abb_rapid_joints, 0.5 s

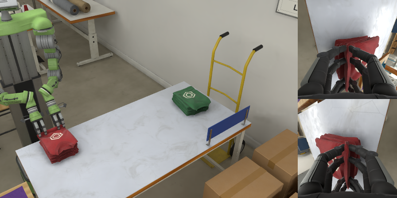R joints -30 -30 39 101 135 92 0, 472 -58 88, 60 0 -80, -80 -1 -60, 2, tips 19 -9 147, 18 9 146, -18 9 146, -18 -11 147. L joints -29 -36 49 95 136 89 3, 471 64 88, 60 1 -80, 80 1 60, 2, tips 18 8 147, 18 -9 146, -18 -8 146, -18 11 148. Torso joints 739. Base. Camera 2010 -321 1322, -67 48 -57, 59 81 -1
T_ROB_R: MoveAbsJ [-29.9,-30.0,39.3,100.5,134.8,92.4,0.4], vmax, fine, tool0;
T_ROB_R: g_MoveTo 2.3;
T_ROB_R: Set_thumb [18.9,-9.2,147.4];
T_ROB_R: Set_index [18.4,9.1,145.5];
T_ROB_R: Set_middle [-18.4,8.9,145.9];
T_ROB_R: Set_ring [-18.4,-10.8,147.5];
T_ROB_L: MoveAbsJ [-29.4,-36.1,48.8,94.5,135.6,89.3,3.5], vmax, fine, tool0;
T_ROB_L: g_MoveTo 1.7;
T_ROB_L: Set_thumb [18.3,8.2,146.8];
T_ROB_L: Set_index [18.4,-9.5,146.1];
T_ROB_L: Set_middle [-18.4,-8.4,145.8];
T_ROB_L: Set_ring [-18.4,11.0,147.9];
Set_torso [739.3];
Set_base [0.0,0.0,0.0];

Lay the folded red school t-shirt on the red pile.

T_ROB_R: MoveAbsJ [-30.3,-30.8,39.9,101.4,134.2,93.5,0.1], vmax, fine, tool0;
T_ROB_R: g_MoveTo 29.3;
T_ROB_R: Set_thumb [18.2,-21.9,146.3];
T_ROB_R: Set_index [18.4,22.0,146.1];
T_ROB_R: Set_middle [-18.4,22.2,146.4];
T_ROB_R: Set_ring [-18.4,-22.3,146.2];
T_ROB_L: MoveAbsJ [-29.7,-36.5,49.6,94.9,135.0,91.1,2.6], vmax, fine, tool0;
T_ROB_L: g_MoveTo 28.6;
T_ROB_L: Set_thumb [18.4,21.5,146.4];
T_ROB_L: Set_index [18.4,-21.6,146.4];
T_ROB_L: Set_middle [-18.4,-21.9,146.3];
T_ROB_L: Set_ring [-18.4,22.2,146.5];
Set_base [0.0,0.2,0.0];
